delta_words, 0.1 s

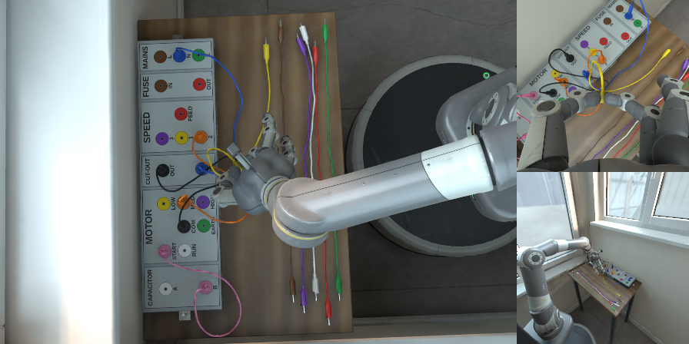R -52 1212 152, -39 85 36, 73 4 68, 4, tips 0 -15 159, 30 99 174, 0 12 160, -30 99 174. Base. Camera 1373, -1 99 12, 100 1 0

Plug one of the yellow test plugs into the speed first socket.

R left 22 down 2 away 46 tipaway 10 ccw 2 tipleft 6 close 4t500518487i500499501m500474482r500499501 B500500500
